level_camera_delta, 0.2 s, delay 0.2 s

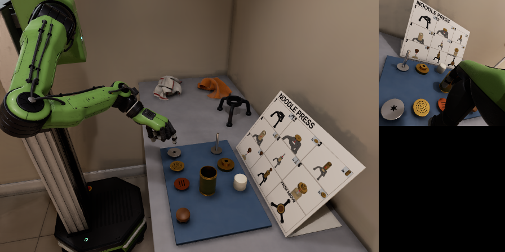R -89 553 692, 20 98 2, 92 -18 -34, 46, tips 15 5 124, 15 88 125, 6 44 75, -10 40 66. Base. Camera 701, 0 58 81, 100 0 0

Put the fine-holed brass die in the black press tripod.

R517524488501532506501t500499500i500501499m500500500r500500500
